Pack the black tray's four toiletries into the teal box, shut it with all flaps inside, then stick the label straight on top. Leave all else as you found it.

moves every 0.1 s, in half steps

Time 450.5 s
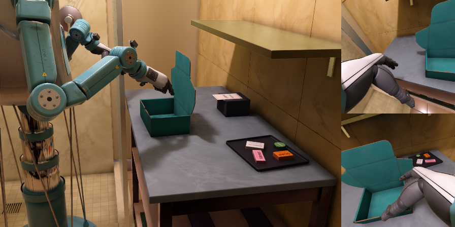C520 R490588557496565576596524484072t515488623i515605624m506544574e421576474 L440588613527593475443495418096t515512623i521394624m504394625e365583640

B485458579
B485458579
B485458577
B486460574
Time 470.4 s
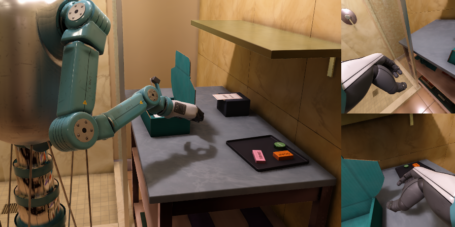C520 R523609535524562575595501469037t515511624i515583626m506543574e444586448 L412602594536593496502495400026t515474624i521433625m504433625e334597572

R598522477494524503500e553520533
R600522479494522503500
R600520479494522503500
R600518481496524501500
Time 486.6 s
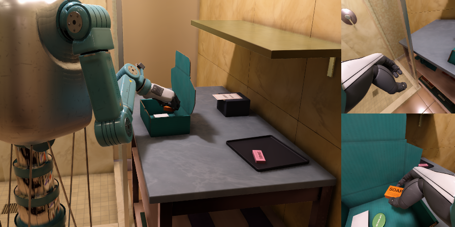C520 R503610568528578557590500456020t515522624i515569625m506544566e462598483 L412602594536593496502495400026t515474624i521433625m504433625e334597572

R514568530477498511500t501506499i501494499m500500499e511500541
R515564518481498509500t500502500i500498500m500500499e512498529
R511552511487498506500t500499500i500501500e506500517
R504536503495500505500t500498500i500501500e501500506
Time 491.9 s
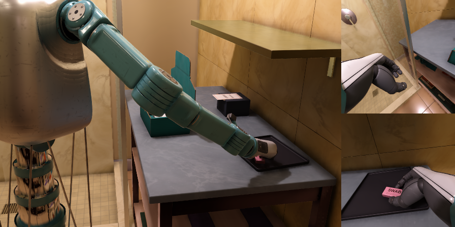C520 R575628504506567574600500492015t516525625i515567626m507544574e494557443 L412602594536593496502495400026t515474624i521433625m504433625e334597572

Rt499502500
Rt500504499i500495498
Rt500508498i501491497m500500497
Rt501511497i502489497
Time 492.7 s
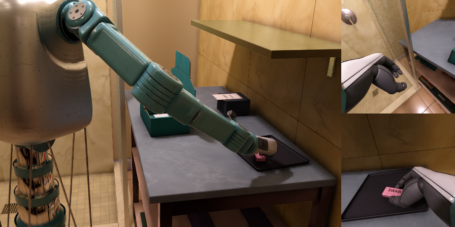C520 R575625504505567574600500492014t515526624i516565626m507544569e495555442 L412602594536593496502495400026t515474624i521433625m504433625e334597572

R500462500m500500497
R500472502
R500484502
hold
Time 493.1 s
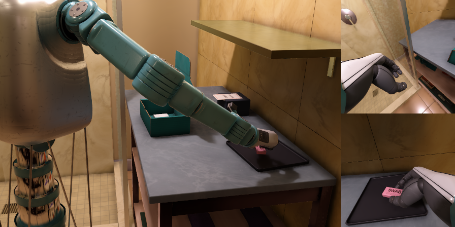C520 R575620504505567574600500492014t515526624i515566626m507544566e495550440 L412602594536593496502495400026t515474624i521433625m504433625e334597572

hold
hold
R489498506500498500500
R471494512500496498500
R447492523498496498500
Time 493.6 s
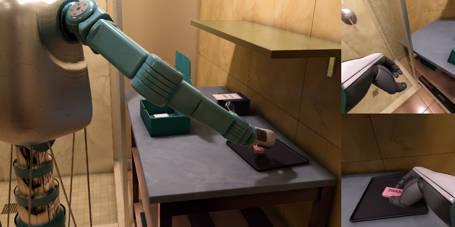C520 R572619505505567574600500494014t515526624i515566626m507544566e494550439 L412602594536593496502495400026t515474624i521433625m504433625e334597572

R426490534496494499500
R413486542496492499500
R407486543498492498500t501506499i501493498e470490474
R405484543497490496500t501507499i501492498e473492477
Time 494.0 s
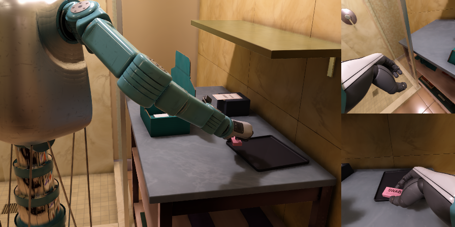C520 R554617514502569572600498498014t515526624i515565626m507544566e487548433 L412602594536593496502495400026t515474624i521433625m504433625e334597572

R407482545497488496500t500509499i501491498m500501498e476498483
R409480544498484498500t500510498i501491498e480498487
R409478544500478498500t500509498m500501498e489490489
R411474546501474496500t501510497m500500498
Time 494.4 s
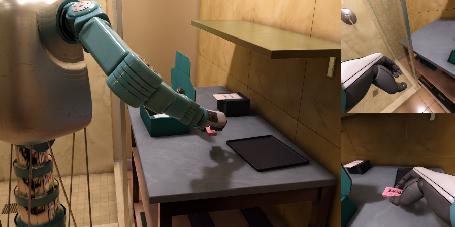C520 R534612523496570571599496510014t515526625i515565626m507545564e483547429 L412602594536593496502495400026t515474624i521433625m504433625e334597572

R411472546501472496500i502489497
R416472550501472496500t501511498
R418474553501470496500
R425480560498468498500t501511498
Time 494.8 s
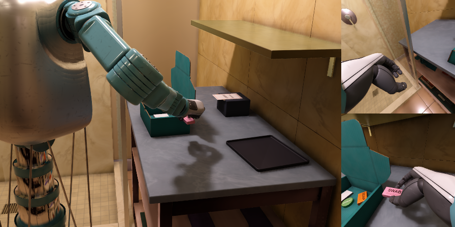C520 R515606534484570569595492530014t515526625i515565626m507545563e484546429 L412602594536593496502495400026t515474624i521433625m504433625e334597572

R431486570494470501500
R436492581492470501500t501509498i501490498
R445496584490470501500t501508498i501491498
R461502568490478501500t501509498i501490497
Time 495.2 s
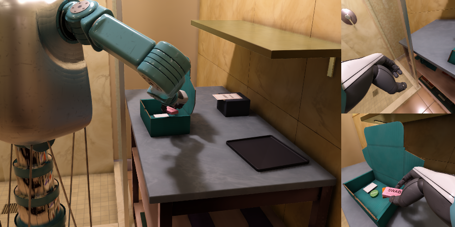C520 R501604550469574560586495551014t516526625i515565626m507545563e501542443 L412602594536593496502495400026t515474624i521433625m504433625e334597572

R474506548490486499500t501511498i502489497
R481506537490488499500t501511497e526512541
R481508537490488499500e506540529
R479524543487488496500t500508498i500492498e494570531
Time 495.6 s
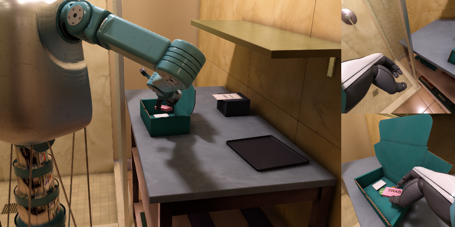C520 R496606559464578551581499559014t516526624i516565626m507545563e508545453 L412602594536593496502495400026t515474624i521433625m504433625e334597572

R478542545485490492500t500505499i500495499m500500501
R483556539482492488500m500500502
R490566530480496485500
R494562519484498486500t500502500i500498500m500500499
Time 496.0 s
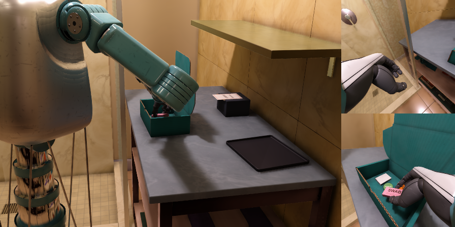C520 R493618567468587538577500564015t516525624i515565626m507544564e504563462 L412602594536593496502495400026t515474624i521433625m504433625e334597572

R497552510489500489500t500499500i500500499
R501536504t500499500i500501500
R500524500t500498500i500502500
R500512500t500498500i500502500
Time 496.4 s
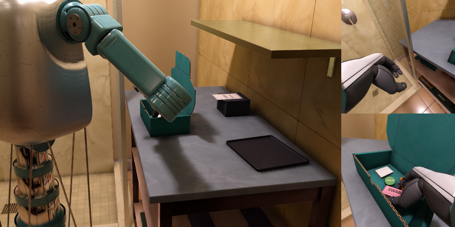C520 R492627568472590533577500564017t515524625i515567626m507544563e501570466 L412602594536593496502495400026t515474624i521433625m504433625e334597572

R500504500t500495500i500505500m500500501
Ri500507500m500499506
Rt500498500i500505500
Rm499500506
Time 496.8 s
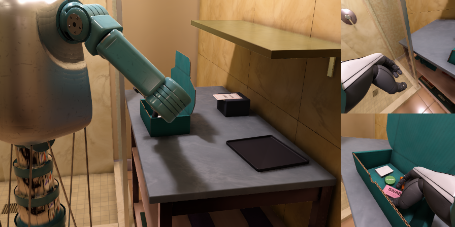C520 R492627568472590533577500564024t515519625i515574626m507543568e501570466 L412602594536593496502495400026t515474624i521433625m504433625e334597572

Rm499500506
R500490500
R500478500
R501458496505500505500
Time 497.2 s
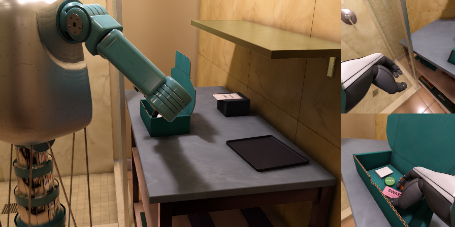C520 R492625568472590533577500564024t515520625i515574626m506543573e502569466 L412602594536593496502495400026t515474624i521433625m504433625e334597572

R502440488511500511500m500500501
R506424481518500516500
R505414479522500517500e531410460
R502410484518500516500
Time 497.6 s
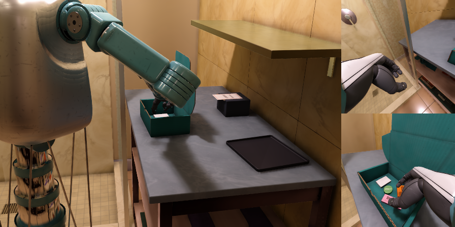C520 R493609565464582544577500563024t515520625i515575626m506543574e507555458 L412602594536593496502495400026t515474624i521433625m504433625e334597572

R501410492511500511500
R499426496
R500448498
R500474500
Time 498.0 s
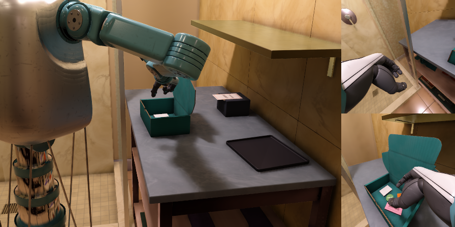C520 R493593564460578548577500563024t515520625i515575626m506543574e512539457 L412602594536593496502495400026t515474624i521433625m504433625e334597572

hold
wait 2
Rt500499500i500501500
Rt500493501i501508501m500500508
Rt500482501i501519501m499513533
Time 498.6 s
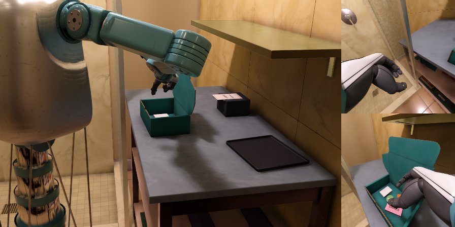C520 R493592564460578548577500563027t515518625i515577626m506543576e512538457 L412602594536593496502495400026t515474624i521433625m504433625e334597572

Rt500474499i504524499m498541547
R500498500t500476497i503518498m499554538
Ri504512497m499545516
Rm500527503
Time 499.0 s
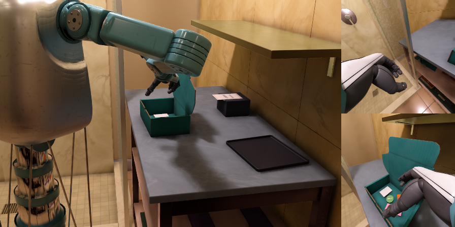C520 R493592564460578548577500563093t515490623i519602625m504594625e512538457 L412602594536593496502495400026t515474624i521433625m504433625e334597572

Rm500513500
Rt500499500
hold
hold
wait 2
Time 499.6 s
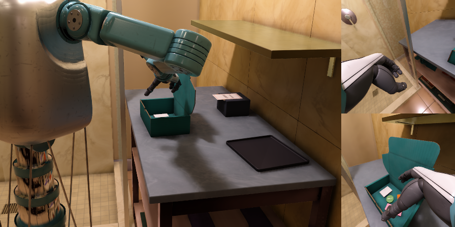C520 R493592564460578548577500563096t515488623i521605624m504606625e512538457 L412602594536593496502495400026t515474624i521433625m504433625e334597572

B500501498
B499506489
B499513476
R498500500 B498521462
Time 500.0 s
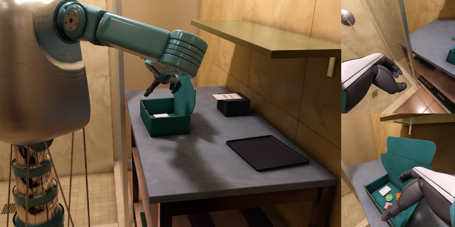C520 R493592561462578549580500561096t515488623i521605624m504606625e508538454 L412602594536593495499495400026t515474624i521433625m504433625e334597575

B498528450
B498533440
B498537434
B498539430
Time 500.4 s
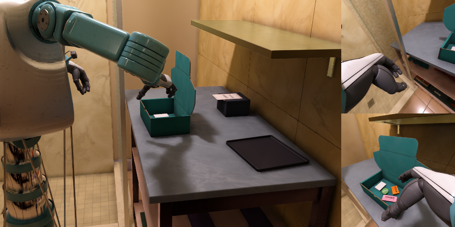C520 R487592549472578555589500545096t515488623i521605624m504606625e483538440 L414602596534593488481495402026t515474624i521433625m504433625e334597591

B498539429
B498537431
B498535437
B498531444
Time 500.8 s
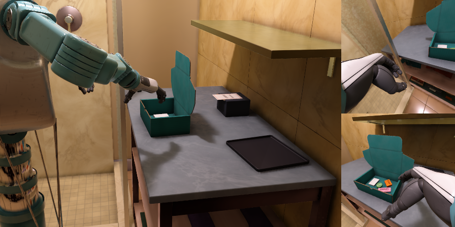C520 R478592535484578560597500525096t515488623i521605624m504606625e451538430 L417602597531593481460495408026t515474624i521433625m504433625e337597609

B498525454
B499518467
B499510481
hold
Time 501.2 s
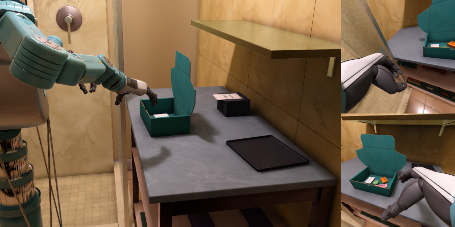C520 R472592530491578562599500515096t515488623i521605624m504606625e434538428 L418602597529593478450495413026t515474624i521433625m504433625e341597618

hold
hold
hold
hold
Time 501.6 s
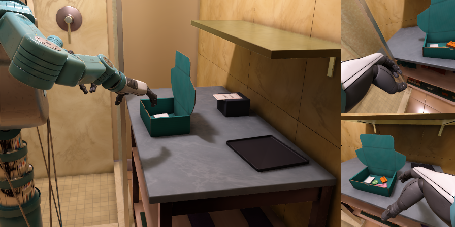C520 R473592529491578562599500515096t515488623i521605624m504606625e434538428 L418602597529593478451495413026t515474624i521433625m504433625e341597618

hold
hold
hold
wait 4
R500510500e496518501 L500510500e500510500
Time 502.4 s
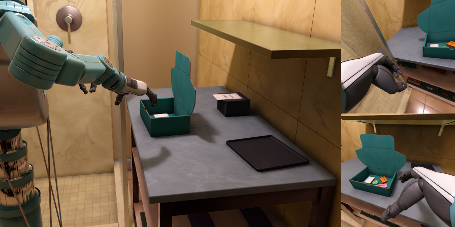C520 R473592529491578561599500515096t515488623i521605624m504606625e434538428 L418602597529593478450495413026t515474624i521433625m504433625e341597618

R500528500e492544499 L500526500e502526500
R500542500e486568498 L500540500e502540502
R500542502e476588499 L502542500e504544501
R500534502e464598501 L502536500e506540499
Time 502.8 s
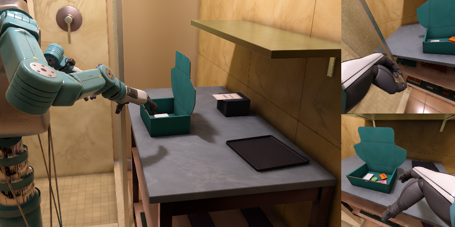C520 R473601530491578561599500515096t515488623i521605624m504606625e431551427 L419610597529593478451495413026t515474624i521433625m504433625e341604618

R500520500e456594506 L502522498e506526499
R500506498e463566507
Re480530505
hold
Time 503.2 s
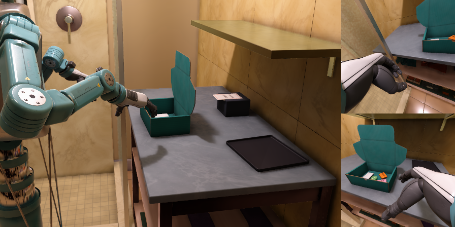C520 R473602529491578562599500515096t515488623i521605624m504606625e424565428 L419612597529593478450495413026t515474624i521433625m504433625e342608618

hold
hold
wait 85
R503488508t500509502i500491502m500496500 L512494500498504498500
R510472515t500514502i500486502m500491500 L526488499496508497500
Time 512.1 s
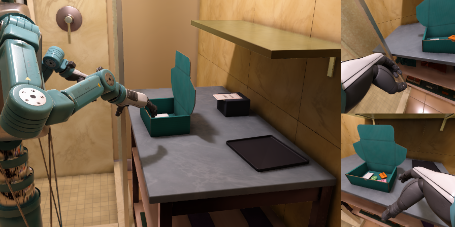C520 R473601530491578562599500515096t515490623i521603624m504605625e425565429 L420612597529593477450494414026t515474624i521433625m504433625e342608618

R520446528502498498500t500515501i500485501m500488500 L550478495493516493500
R525426539503498496500t500511500i500489500m500488500 L570468495489524491500
R533416548503498496500t500509500i500490500m500488500 L584462493486528488500
R537414550504498497500t500511500i500489500m500488500 L588460492486530486500
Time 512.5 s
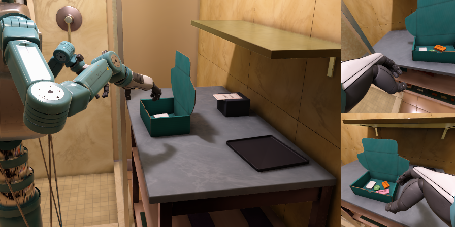C520 R478587537492578563599498516066t515506625i521586626m504590625e436565435 L433606595530589466436492423026t515474624i521433625m504433625e352606619

R541412551504498497500t500511500i500489500m500488500 L589460490488532485500e564478524
R546414554504496497500t500509500i501488500m500488500 L591460488488532485500e564466544
R550416556504494497500t500509500i501489500m500488500 L589470486488530485500e558466541
R552418558t500510500i500494500m500489500 L587482486488530485500
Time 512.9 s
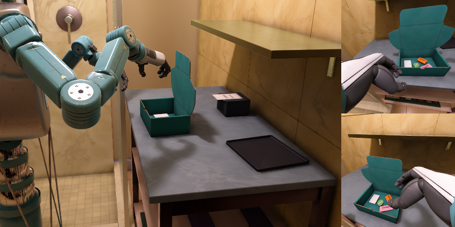C520 R488569549491576564598496518039t515519625i521571626m504574625e451568450 L453598591528583451420493441026t515474624i521433625m504433625e366600626

R552420558502496498500t500503500i500497500m500495500 L582504483488530485500
R554426557504494497500t500505500m500497500 L576524480488532485500e522484513
R560442559506494501500t500504499i500497499 L568542479488530485500e515480522
R567462562506496503500t500503500i500499500 L558550480488526487500e516484514
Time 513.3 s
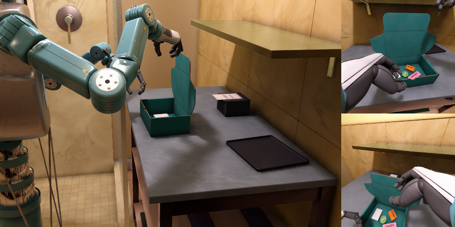C520 R500554561488575565597496522027t515525625i521567625m504568625e463564469 L469601586523575438408497462026t515474624i521433625m504433625e372596629

R573486563507496505500t500501500m500499500 L543542486491520491500
R572504559507498507500i500501500 L527528490495512493500
R556510543507500505500 L511516494497506496500
R536508528504500503500
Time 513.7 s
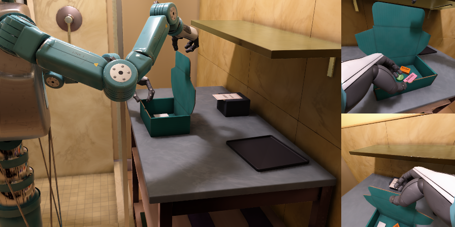C520 R514553573482572567597500525026t515526625i521567625m504567625e468562483 L475607584520571432404500472026t515474624i521433625m504433625e375595629

R518504512
R506502503
hold
hold
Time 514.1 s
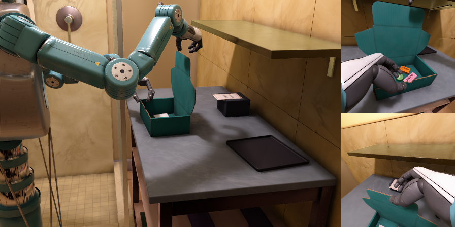C520 R516554575482571568597501525026t515526625i521567625m504567625e468562485 L475607584520571432404500472026t515474624i521433625m504433625e375595629

R500506502 L500506500
R501512504 L500512500
R497524506 L500524500
R495534511t500504500i500498500m500497500 L500532500t500498500i500503500m500503500
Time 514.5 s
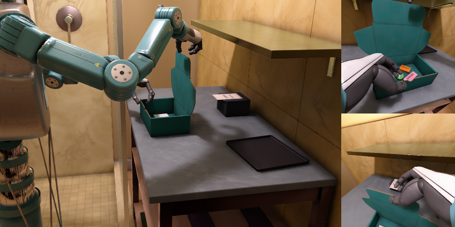C520 R516556576482571568597500525026t515526625i521567625m504567625e467563485 L475610584520571432404500472026t515474624i521433625m504433625e374595629

R496542513t500506500i500496500m500495500 L500540500t500496500i500505500m500505500
R496540513t500506500i500496500m500495500 L500540500i500505500
R497534510t500506500i500495500m500494500 L498532500t500496500i500505500m500505500
R499524508i500495500 L498522498i500505500m500505500
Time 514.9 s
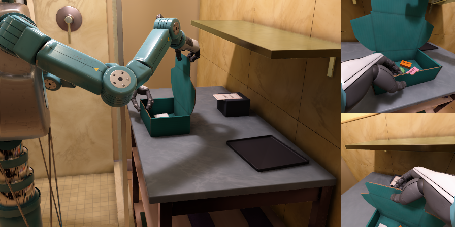C520 R515565578482571568597500525014t515533625i521563625m504561626e465567485 L475618584520571432404500472017t515470624i521438625m504438625e372597627

Rt500501500i500497500m500499500 L500512500t500497500
Rt500507498i500496499m500497499 Lt500497500
Rt500501500i500498500m500499500 Lt499500500
Rt500502500i500498500m500497500 L500500500t500495498i500505498m500502499
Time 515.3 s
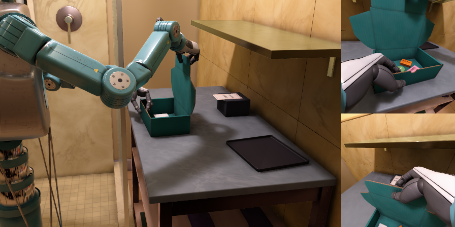C520 R515566579482571568597501525005t515538624i521558625m504558625e465568486 L475619584520571432404500472010t515467624i521442625m504442625e372597627

R500500500t500503500i500497500m500495500 Lt500499500i500502500m500502500
Rt500504500i500496500m500495500 Lt500497500i500504500m500504500
Rt500504500i500496500m500495500 Lt500499501i500498500m500504500
Rt500499500i500496500m500500499 Lt500497501i500498500m500499500
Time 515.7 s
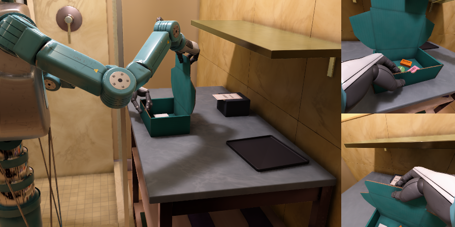C520 R515566579482571568597500525001t515539625i521555625m504554626e465568486 L475619584520571432404500472005t515464624i521444625m504444625e372597627

Rt500505498i500498499m500498498 Lt500497501m500499500
Rt501516494i499493496m500495497 Lt500496500
Rt502525490i499487494m500492497 Lt500494500
Rt503526488i498485493m501490496 Lt500492497i500505498m500503499
